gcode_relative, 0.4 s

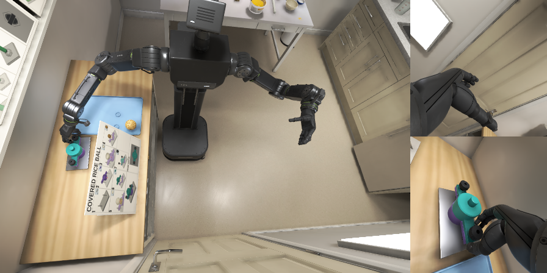R 308 -646 76, -1 0 -100, 76 -65 -1, 40, tips 12 13 104, 20 66 105, 5 66 105, -8 34 55, -18 33 50. L 448 368 523, 48 -88 -2, -86 -47 19, 81, tips 13 10 103, 18 -89 104, 3 -89 105, -11 -90 102, -24 -88 86. Base. Camera 730 -113 1161, -37 16 -92, 5 99 15

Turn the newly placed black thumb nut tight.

T1 G91 G1 X0.1 Y0.2 Z0.5 A-0.1 B0.2 C0.1 S40.6
T2 G91 G1 X0.6 Y-0.2 Z-0.2
